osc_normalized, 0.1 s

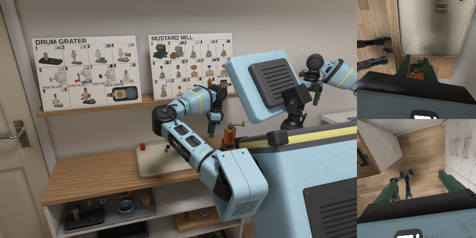R 437 -334 275, 0 0 -100, 0 -100 0, 110. L 498 140 152, 3 9 -100, 98 -21 1, 33. Base. Camera -441 551 674, 89 -23 -40, -26 -97 -1

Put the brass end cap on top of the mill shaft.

[0.000, 0.000, 0.000, 0.000, 0.000, 0.000, -1.00, 0.089, 0.128, -0.073, 0.098, -0.059, -0.263, 0.40, 0.000, 0.000, 0.000]
